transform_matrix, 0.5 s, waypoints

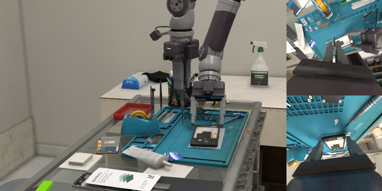R 402 75 29, -8 60 -80, -99 -14 0, 74. L 457 158 162, 0 0 -100, -49 -87 0, 14. Base. Camera 121 1414 486, 33 -91 -26, -94 -33 -3
right matrix: 0.118 -0.989 -0.084 0.402 -0.790 -0.145 0.595 0.075 -0.601 -0.004 -0.799 0.029; gripper: 0.074
left matrix: 0.874 -0.487 0.005 0.457 -0.487 -0.874 -0.004 0.158 0.006 0.001 -1.000 0.162; gripper: 0.014
base: 0.000 0.000 0.000

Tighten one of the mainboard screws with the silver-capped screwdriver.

right matrix: 0.122 -0.989 -0.082 0.401 -0.793 -0.147 0.592 0.075 -0.597 -0.008 -0.802 0.027; gripper: 0.068
left matrix: 0.975 -0.220 -0.004 0.416 -0.220 -0.975 0.002 0.208 -0.004 -0.001 -1.000 0.149; gripper: 0.000
